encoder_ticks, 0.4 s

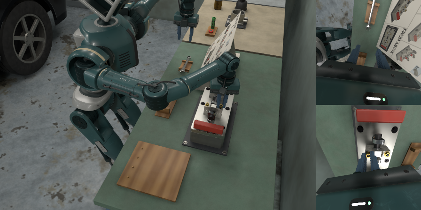R joints 91 16 -80 65 -94 100 125, 563 -85 995, 0 0 -100, -97 -25 0, 12. L joints 141 65 -115 128 -60 95 -30, 314 254 1082, -1 0 -100, 100 0 -1, 47. Torso joints 369. Base. Camera 616 -1061 1823, -24 71 -66, 95 32 0
3082,2228,1142,2788,981,3187,3467,12,3653,2788,737,3503,1362,3131,1704,47,369,0,0,2048

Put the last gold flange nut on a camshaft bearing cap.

3080,2228,1145,2788,979,3188,3625,27,3653,2788,737,3503,1362,3131,1704,47,369,0,0,2048
